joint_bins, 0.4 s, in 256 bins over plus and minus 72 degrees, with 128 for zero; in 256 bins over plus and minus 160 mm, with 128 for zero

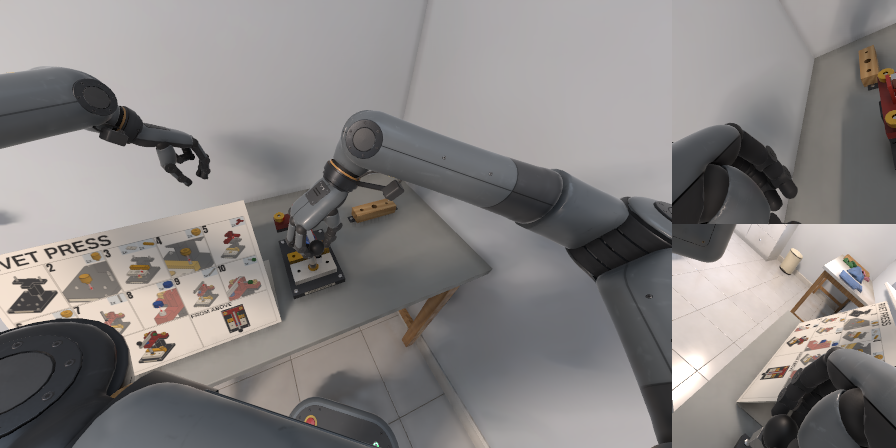R joints 81 34 -59 107 114 -75 -42, 391 121 981, 1 -1 -100, -64 77 -1, 23, tips 16 28 123, 25 68 124, 6 67 124, -13 41 61. L joints 72 124 -70 118 119 -49 -11, 482 450 1031, 0 0 -100, -94 33 0, 19, tips 17 -29 123, 25 -65 124, 6 -65 125, -13 -40 66. Torso joints 578. Base. Head 14 46. Camera 129 19 1334, 67 17 -72, 24 -97 0

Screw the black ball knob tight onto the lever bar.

130 146 114 162 73 155 231 23 128 124 130 128 130 129 128 129 129 128 129 126 128 128 128 128 128 128 128 51 128 128 128 128 128 128 128 128 128 128 128 128 128 128 128 128 128 128
